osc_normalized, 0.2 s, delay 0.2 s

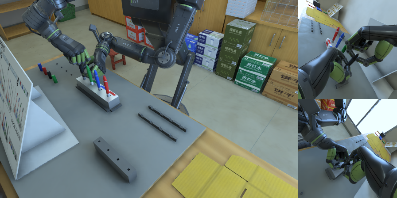R 494 -55 941, -2 0 -100, -33 94 1, 1, tips 18 34 106, 19 56 108, 6 45 63, -10 42 57, -22 42 51. L 499 -58 897, 87 -32 -39, -35 -94 0, 0, tips 19 -36 107, 19 -56 108, 7 -45 62, -11 -43 56, -22 -42 51. Base. Camera 917 565 1361, -62 -42 -66, -54 84 -3

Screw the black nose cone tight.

[0.003, -0.007, -0.004, -0.011, -0.007, -0.268, 1.00, 0.000, 0.000, 0.000, 0.000, 0.000, 0.000, 0.000, 0.000, 0.000, 0.000, 0.000, 0.000, 0.000, 0.000, 0.000, 0.000, 0.000, 0.000, 0.000, 0.000, 0.000, 1.00, 0.000, 0.000, 0.000, 0.000, 0.000, 0.000, 0.000, 0.000, 0.000, 0.000, 0.000, 0.000, 0.000, 0.000, 0.000, 0.000, 0.000, 0.000]
